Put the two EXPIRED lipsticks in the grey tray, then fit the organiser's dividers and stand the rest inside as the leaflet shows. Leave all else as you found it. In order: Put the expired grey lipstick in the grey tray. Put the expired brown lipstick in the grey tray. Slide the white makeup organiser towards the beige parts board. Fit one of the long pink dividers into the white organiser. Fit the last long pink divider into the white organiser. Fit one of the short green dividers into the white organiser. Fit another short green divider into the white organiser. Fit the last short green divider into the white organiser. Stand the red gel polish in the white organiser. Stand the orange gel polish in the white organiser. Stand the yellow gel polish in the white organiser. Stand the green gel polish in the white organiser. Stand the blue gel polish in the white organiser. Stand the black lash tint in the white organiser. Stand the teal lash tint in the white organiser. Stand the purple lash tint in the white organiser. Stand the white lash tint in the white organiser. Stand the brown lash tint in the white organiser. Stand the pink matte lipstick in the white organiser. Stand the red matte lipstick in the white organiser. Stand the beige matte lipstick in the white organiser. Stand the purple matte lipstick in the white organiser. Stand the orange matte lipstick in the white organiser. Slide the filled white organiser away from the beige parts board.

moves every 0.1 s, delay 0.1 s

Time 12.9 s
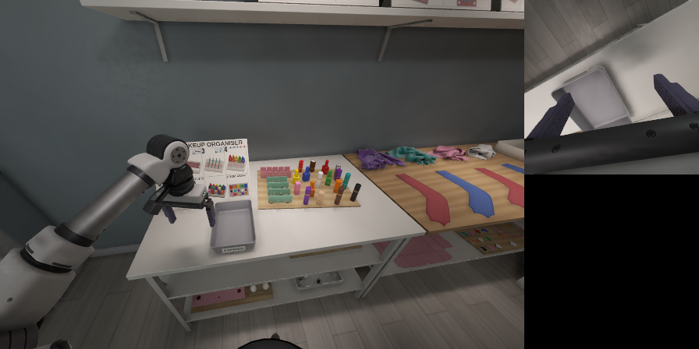C535 R449603335500600500401500510110e412575260

hold
R500498500
R500493500e500493500
R500485500e500485500
R500479500e500479500
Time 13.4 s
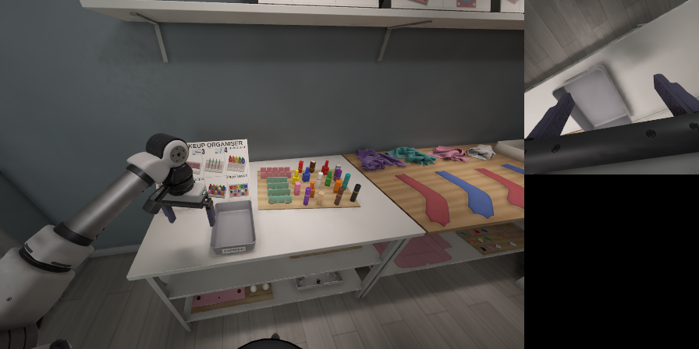C535 R449602335500600500401500510110e412575259

R500474500e500476501
R500475500e500476501
R500477500e500477500
R500478500e500478500
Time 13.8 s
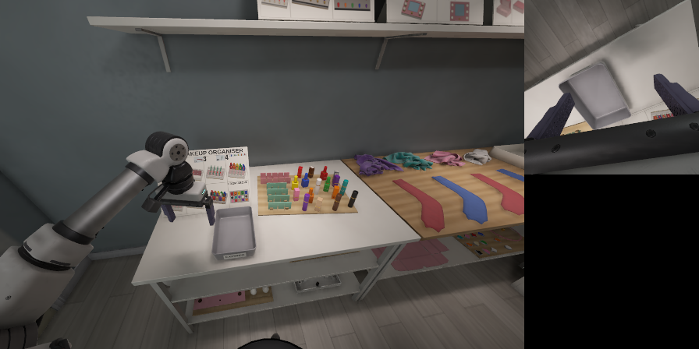C535 R449601335500600500401500510110e413575260

R500478500e500478500
R500478500e500478500
R500478500e500478500
R500479500e500479500
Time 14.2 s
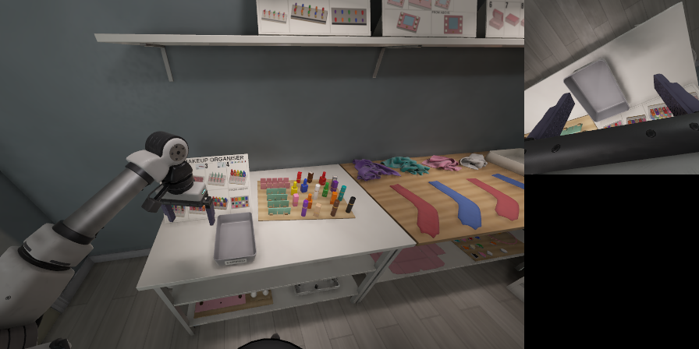C535 R449601335500600500401500510110e413575260

R500481500e500480500
R500486500e499482498
R500493500
hold
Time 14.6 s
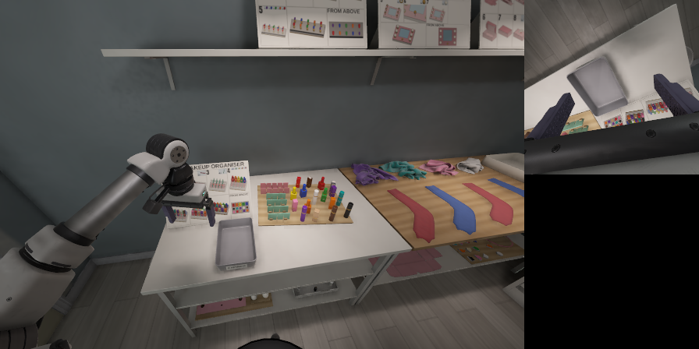C535 R449603335500600500401500510110e412575260

hold
hold
hold
B501499501
B505496503
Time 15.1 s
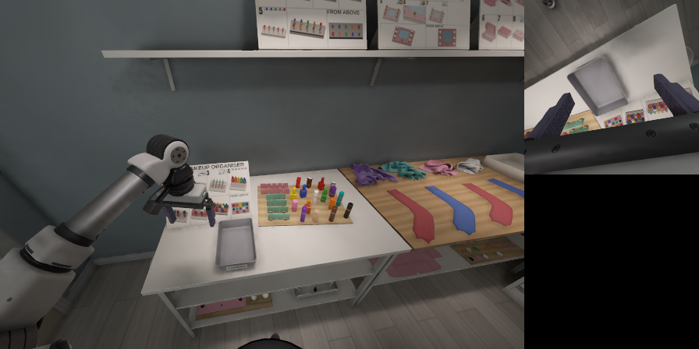C535 R449603335500600500401500510110e412574260

B512490507
B521484511
B529478516
B536473520
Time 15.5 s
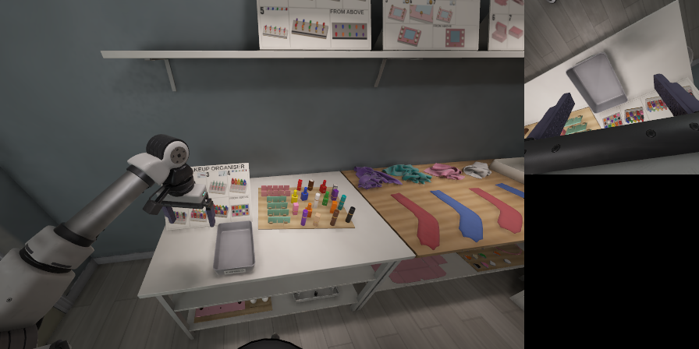C535 R449603335500600500401500510110e412575259

B541468523
B545465526
B549463528
B551461529
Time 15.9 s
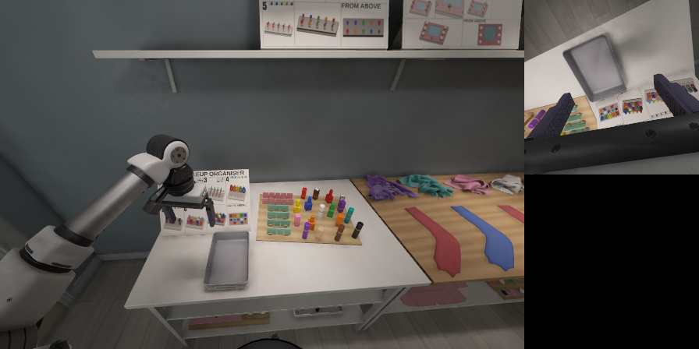C535 R449603335500600500401500510110e411574258

B552460529
B552461529
B550462528
B547464527
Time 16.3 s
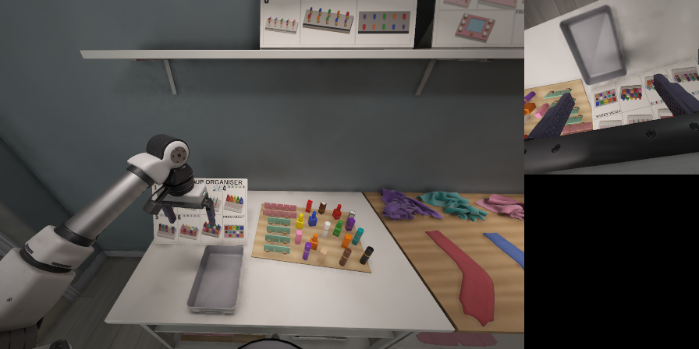C535 R449603335500600500401500510110e411574258

B543468524
B538472521
B531476518
B524481514
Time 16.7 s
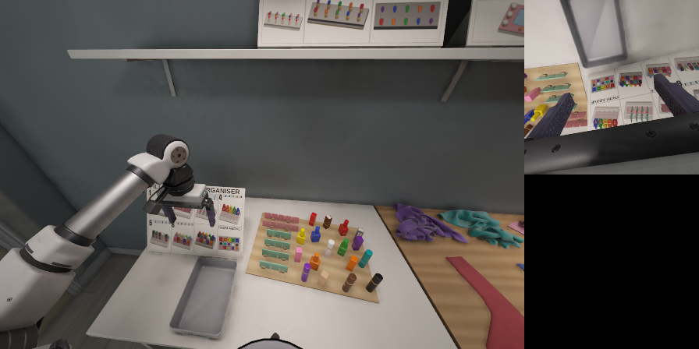C535 R449603335500600500401500510110e411574258

B517486510
B509493505
hold
hold
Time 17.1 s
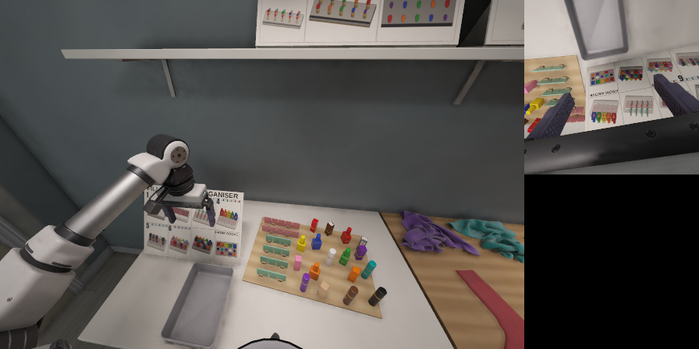C535 R449603335500600500401500510110e412574259

hold
hold
hold
hold
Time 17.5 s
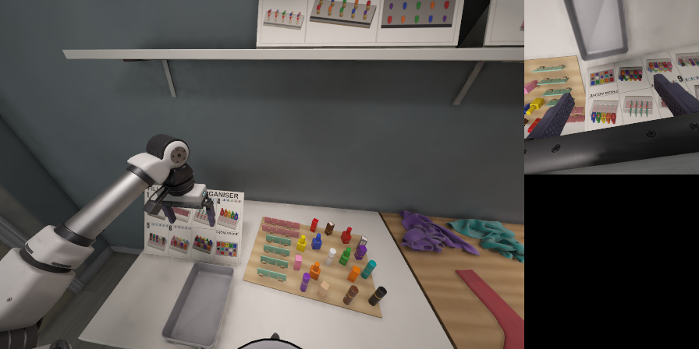C535 R449603335500600500401500510110e412574259

hold
R511499500e501490501
R524498501501500500500e503477502
R538497502502501500500e506465505
R547497501503501500500e507470511
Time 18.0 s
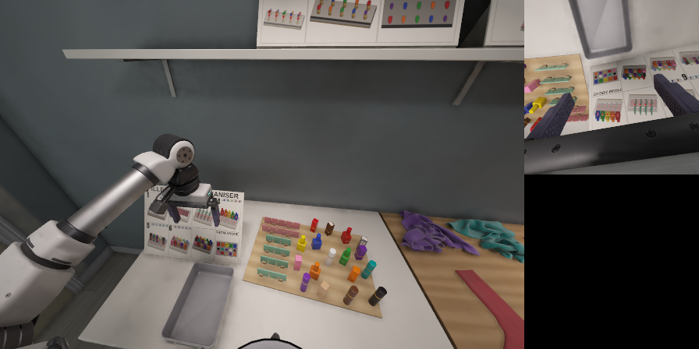C535 R454602335500600500401500510110e413570260

R551497500e508481521
R552497499502501499500e508489525
R552496498503501499500
R552496495503500499500
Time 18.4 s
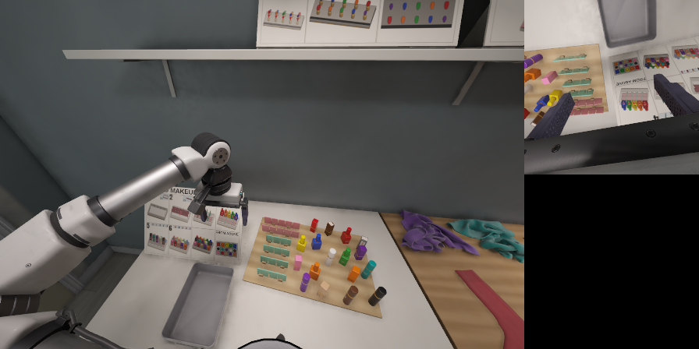C535 R475601335500600504401500512110e417560268

R552496493502501499500
R551496491502501499500
R550496489503501499500e517491531
R550496487e519490532
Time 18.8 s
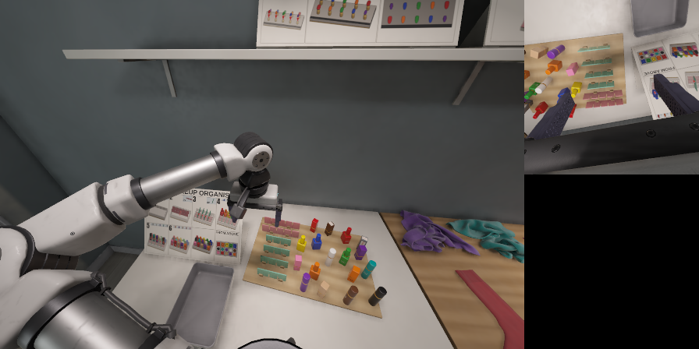C535 R498599333500600507401499512110e423554280

R549496485502501499500
R548496482502501499500
R547496479502501499500e527490532
R545496476502501499500e530496535
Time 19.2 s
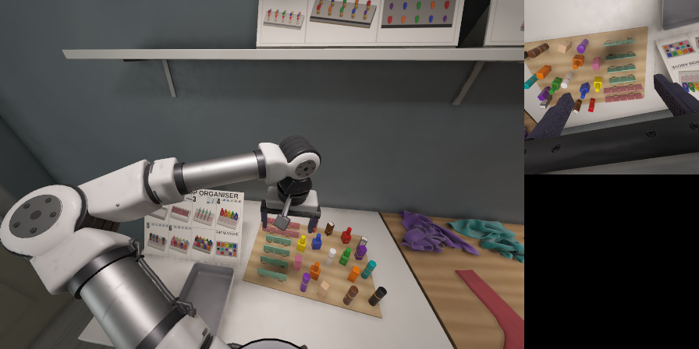C535 R519598326501599511401500513110e433547294

R543496473503501499500e533497534
R541496470e536500535
R537496468502500499500e538500532
R533496468502501499500e537492523
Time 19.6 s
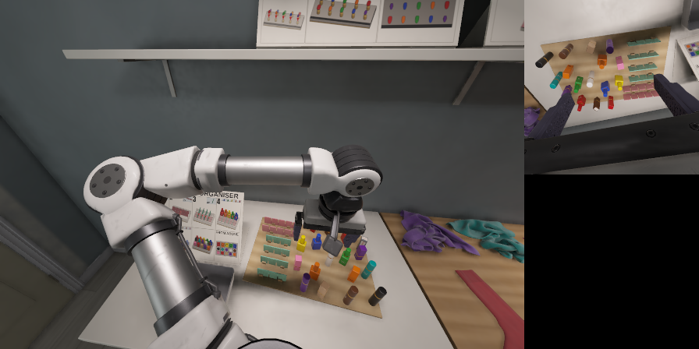C535 R538596314502599515401499514110e448546309

R524497474e531494517
R516497482501500499500e523503516
R508499491e514506511
R504500496
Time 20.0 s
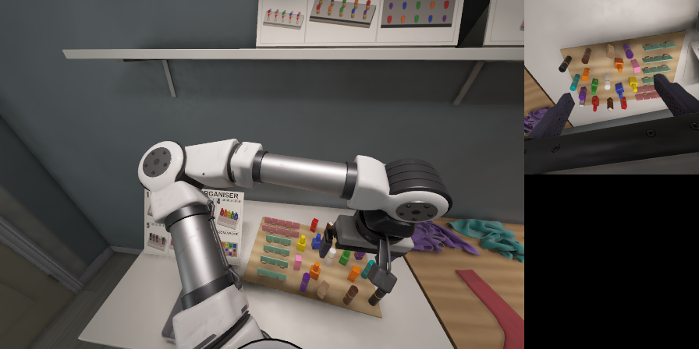C535 R549594303502598518401500515110e461544318

hold
hold
R500500500
hold
R501501501500501500460
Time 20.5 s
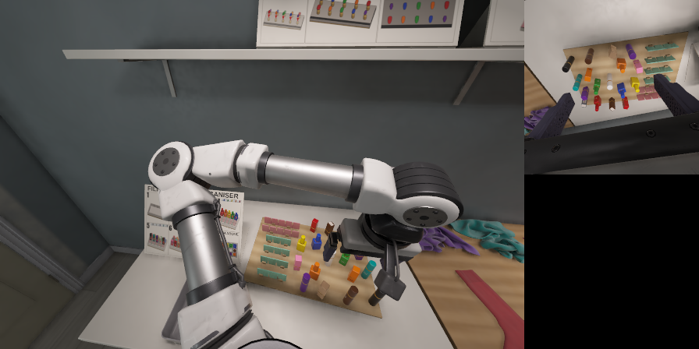C535 R550594302503598517401500515110e463545319

R506506507499502500460
R514512514498504501460
R522518523498506501500
R528523529498507500460
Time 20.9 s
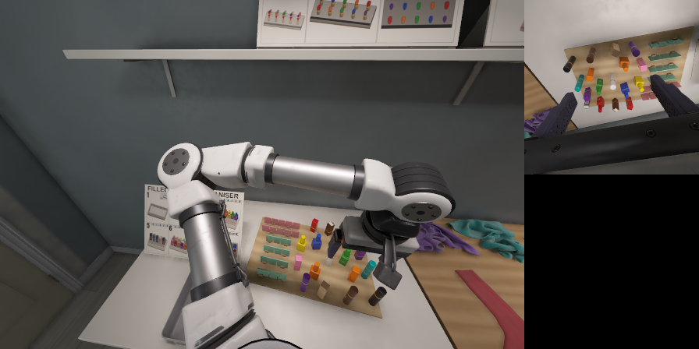C535 R554598306503599515402500519095e466546321

R530525531498508500460
R530526532498508500460
R531526532498508500472
R531526532498508500500
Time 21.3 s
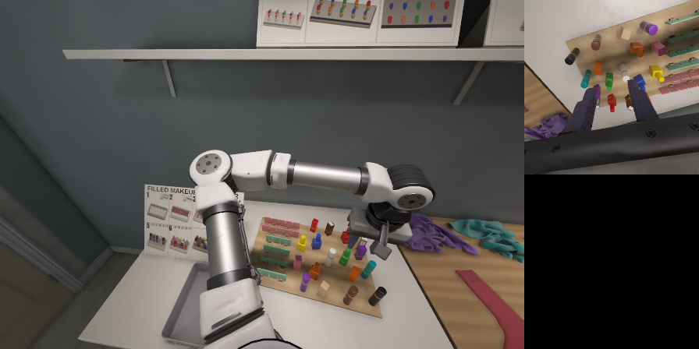C535 R567609320503599511405500530037e475554328

R531526531498508500500
R530526531498508501500
R530525532499508501500
R531525532499508500500
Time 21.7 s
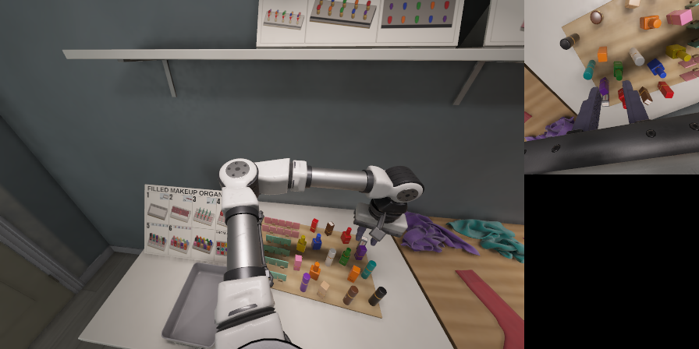C535 R580620333503600507409500542031e487562333

R531526532498508500500
R530526532498508501500
R530526532498509501500
R530526531498509501500
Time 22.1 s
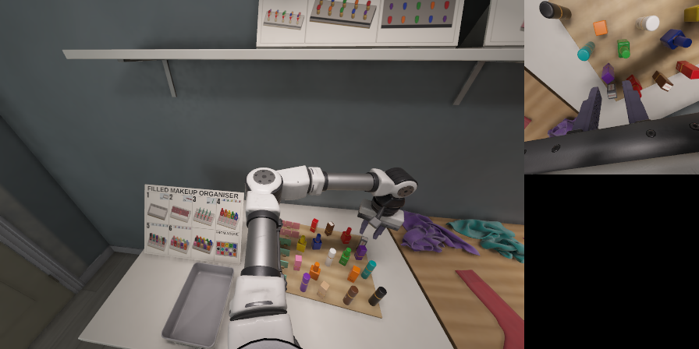C535 R593632347502600503415500553031e501570335

R527529528499508501500
R523530524499507500500
R515526516499505500500
R507520508500504500500
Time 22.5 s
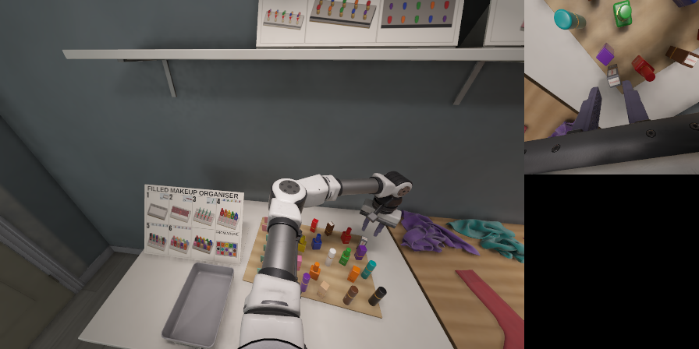C535 R604644358500600500422500562031e516578335

R503512503
R501505501
hold
hold
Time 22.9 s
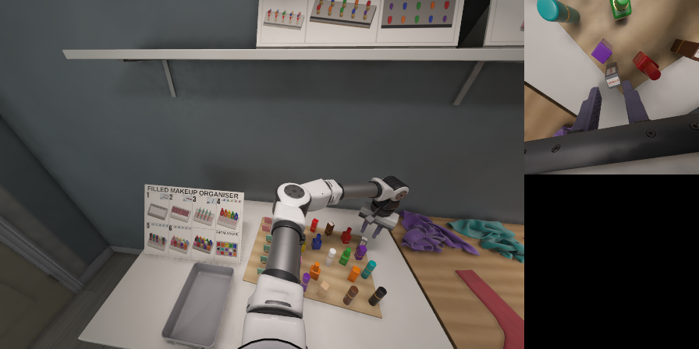C535 R605649360500600500423500564031e519581334

R500500500
hold
R501501500500499500500
R501508502500496501500
R502516504500493501500
R501522504500493500500
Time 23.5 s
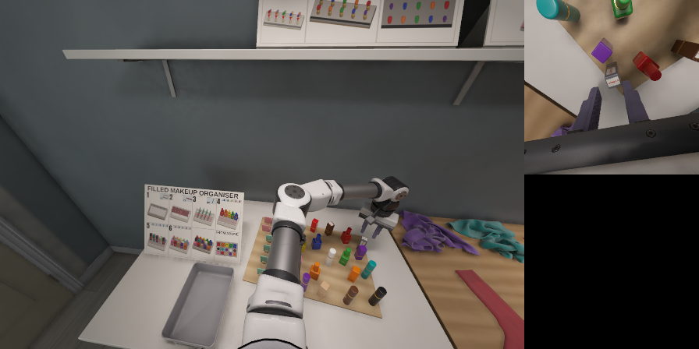C535 R605650360500600500422500562031e520582334

R500523502500494500500
R500521501500496500500
R501517500
R501511500
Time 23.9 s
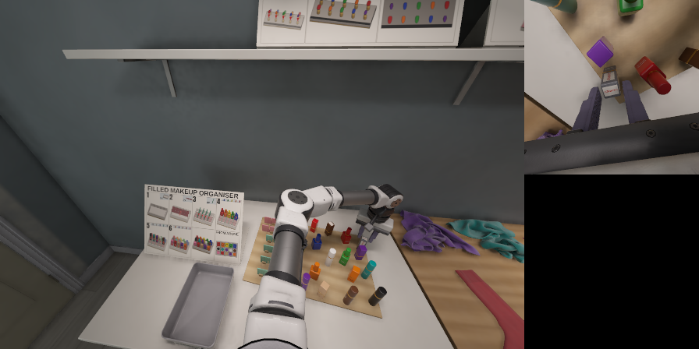C535 R606660361499600500417500555031e522587334

R500505500
R499502500
hold
hold
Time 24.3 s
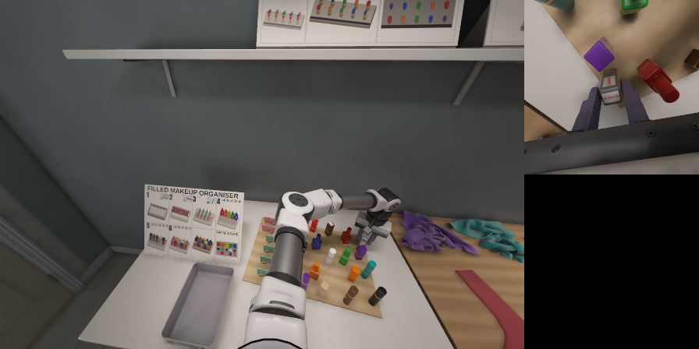C535 R606663361499600500417500555031e522588333

hold
R501500500500500500470
hold
R500500500
hold
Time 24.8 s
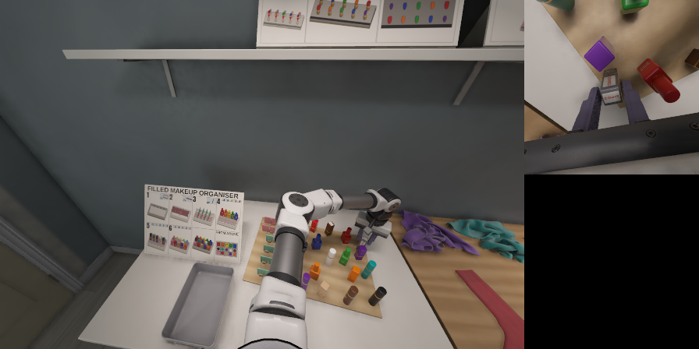C535 R606663361499600500417500555031e522588333

hold
hold
R500495500
R500485500
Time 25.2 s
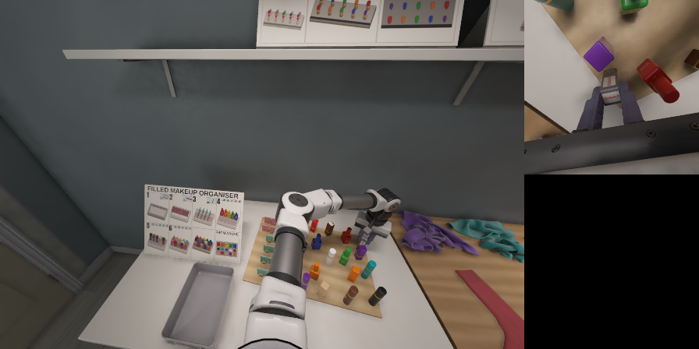C535 R606663361499600500417500555023e522588333

R500472500
R500458499
R499449499
R499445500
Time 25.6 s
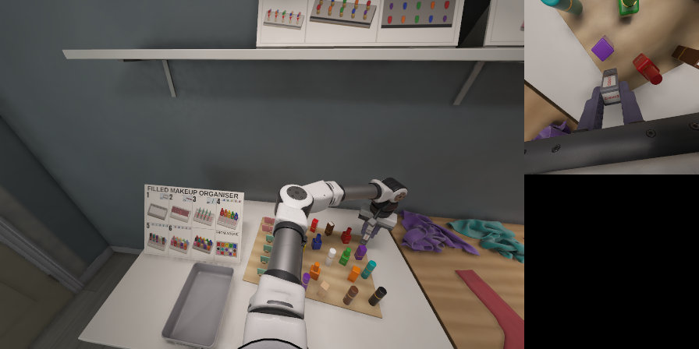C535 R606649361500600500416500555023e521582334

R489452497499499500500
R472463492500498500500
R457476490500497500500
R449489488499497500500
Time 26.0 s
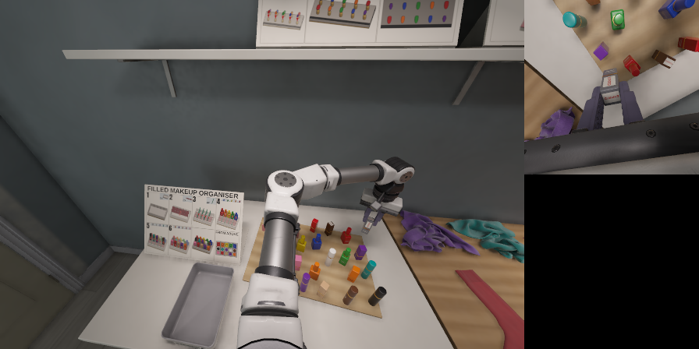C535 R598630359500600501415500553023e514571335

R447498487499497501500
R446501486500497501500
R445501486
R445501487499497500500
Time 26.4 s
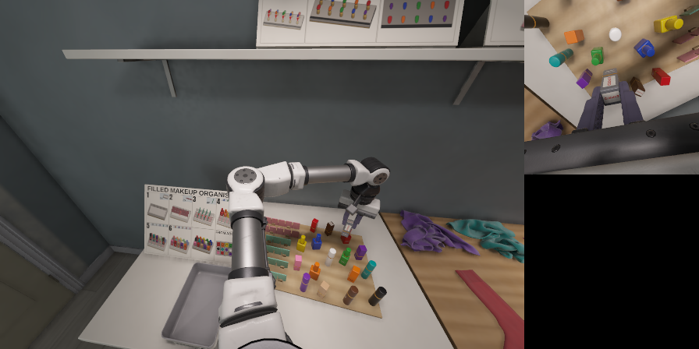C535 R575628353500600501413499550023e490568334

R446501487499497500500e446503485
R446501486499497501500
R445501486499497501500
R445501487499497500500
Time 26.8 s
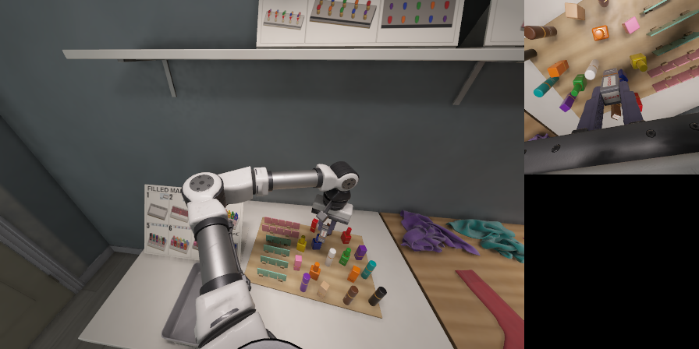C535 R551628347500600500411500546023e467568328

R445501486500497500500
R446501486500497501500
R446501486499497501500
R446501487499497500500
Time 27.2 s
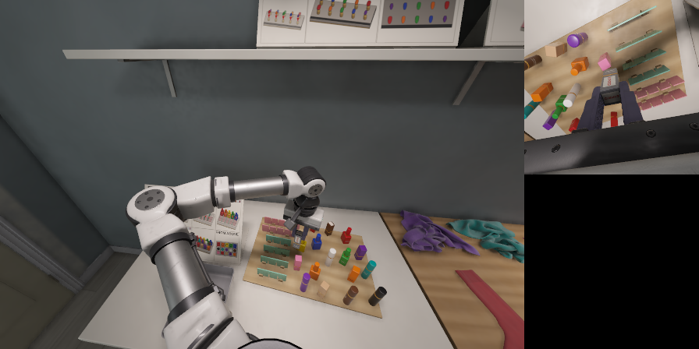C535 R528628341500600500409499542023e445568315

R445500487500497500500
R445500486500497501500
R446500486499497501500
R447500486499498500500
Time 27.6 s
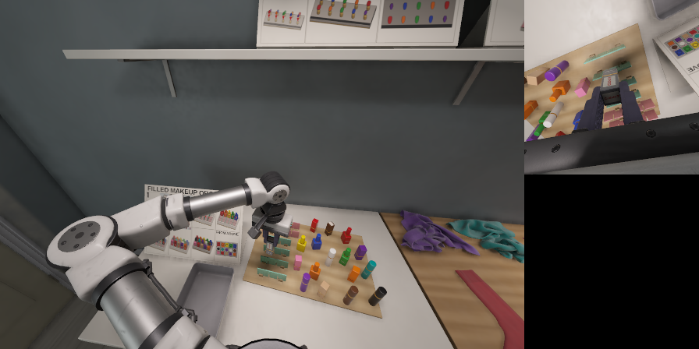C535 R504628335500600500407500538023e427569295

R446500486500498500500
R446500486500497501500
R446502486499497501500
R447504487499497500500
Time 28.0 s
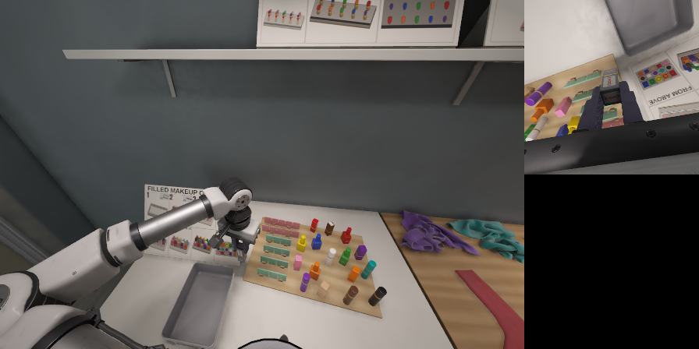C535 R481628329500600500406500534023e415572272

R452513488500497500500
R462526490500497501500
R476532494
R490528498
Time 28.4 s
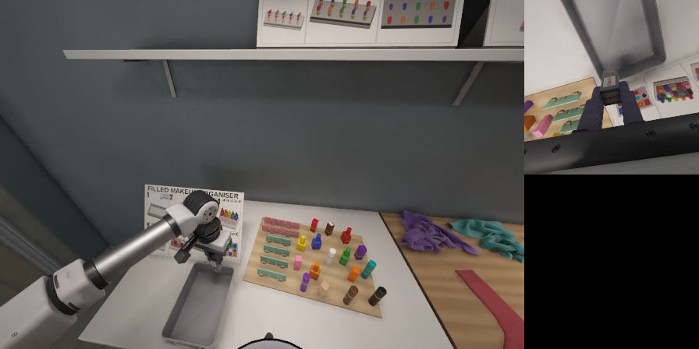C535 R462636324500600499405500530023e412576252

R498519500
R500510500
R501504501
hold
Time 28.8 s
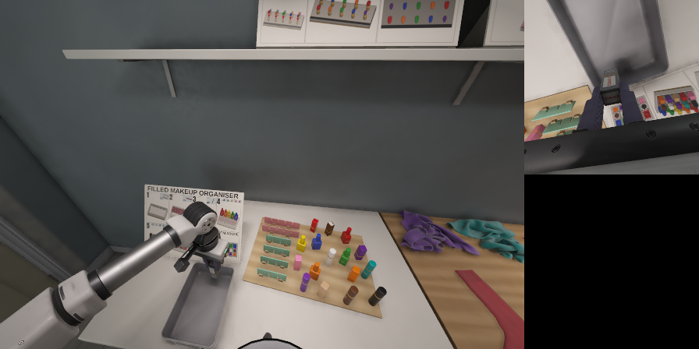C535 R461643324499600499405500530023e411580250

R500500500
hold
hold
R500510500498500500500
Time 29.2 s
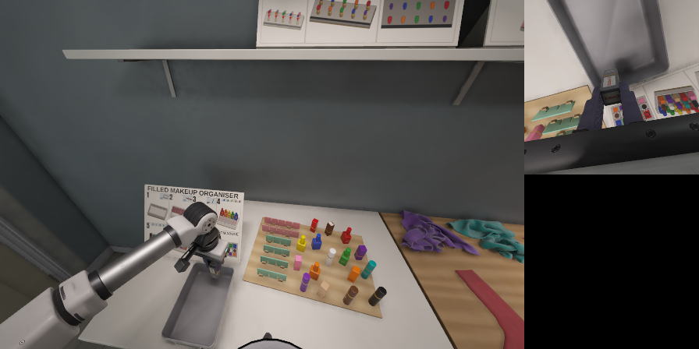C535 R461644324499600499405500530023e411581250

R500522499496500501500
R500531499495500502500
R500534499494500502500e502517515
R499529499495500501500e502514512
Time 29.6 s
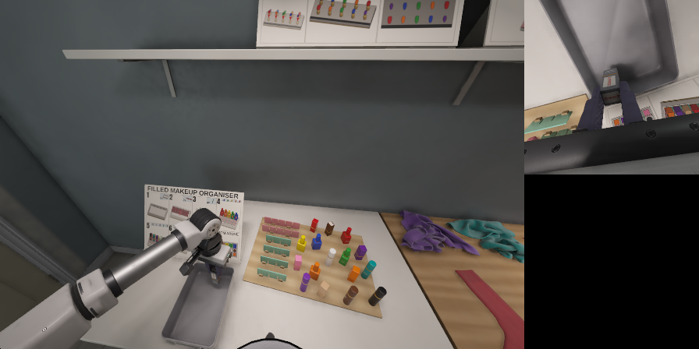C535 R461654324498600493405500530023e411583253

R500521499496500501500e501510508
R500513499e501506505
R500509500499500501500
R500505500
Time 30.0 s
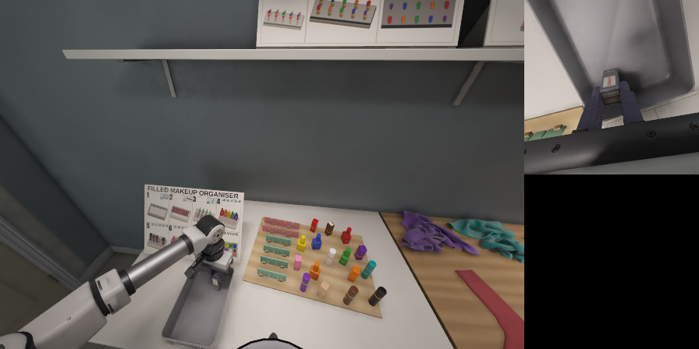C535 R461662323496599488405500530023e412588257

R500502500499500500500
hold
hold
R500499500500500500514
R500499500500500500508
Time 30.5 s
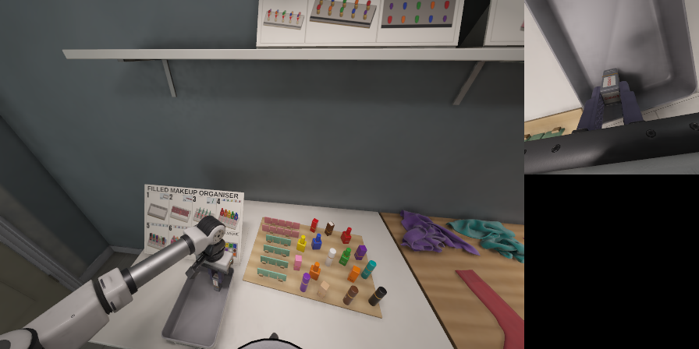C535 R461663323496599487405500530023e412589258

hold
hold
hold
hold
